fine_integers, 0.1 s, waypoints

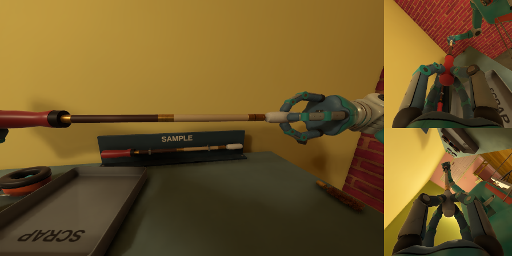R 388 -234 1053, 1 100 -1, -99 1 17, 14, tips 0 -13 122, 14 0 122, 0 14 122, -13 0 122. L 407 262 1058, -1 -100 5, -100 1 2, 21, tips 0 14 121, 16 0 122, 0 -20 123, -18 0 122. Base. Camera 169 -14 1093, 96 -14 -24, -15 -99 0
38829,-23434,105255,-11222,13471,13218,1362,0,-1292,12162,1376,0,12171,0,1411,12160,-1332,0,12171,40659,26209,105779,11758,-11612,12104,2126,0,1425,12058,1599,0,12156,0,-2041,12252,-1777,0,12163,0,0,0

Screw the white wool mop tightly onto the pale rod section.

39623,-23511,106014,-8684,16687,16153,111,0,1605,9869,-2528,0,8518,0,-2490,8513,2559,0,8427,40660,26228,105647,9109,-15064,15786,663,-200,-455,10791,-1888,-900,9263,-600,2464,7948,2321,-700,8561,-1,0,0
